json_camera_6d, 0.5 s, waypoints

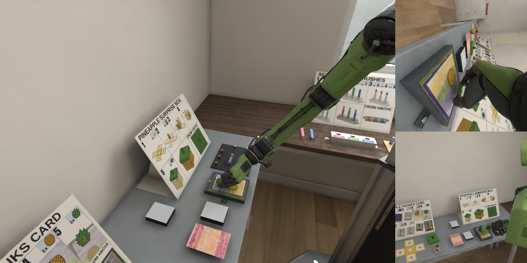R 100 201 967, -72 42 56, -34 48 -81, 22, tips 16 22 124, 14 72 125, 6 45 66, -10 41 59. Camera 728, -2 -85 -53
{"arm": {"position": [0.100, 0.201, 0.967], "rotation": [0.607, 0.768, 0.204, -0.341, 0.484, -0.806], "gripper": 0.022, "thumb": [0.016, 0.022, 0.124], "index": [0.014, 0.072, 0.125], "middle": [0.006, 0.045, 0.066], "ring": [-0.010, 0.041, 0.059]}}

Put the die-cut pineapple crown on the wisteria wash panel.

{"arm": {"position": [0.100, 0.206, 0.969], "rotation": [0.607, 0.768, 0.205, -0.340, 0.484, -0.806], "gripper": 0.019, "thumb": [0.015, 0.022, 0.124], "index": [0.014, 0.071, 0.125], "middle": [0.006, 0.045, 0.066], "ring": [-0.010, 0.041, 0.060]}}
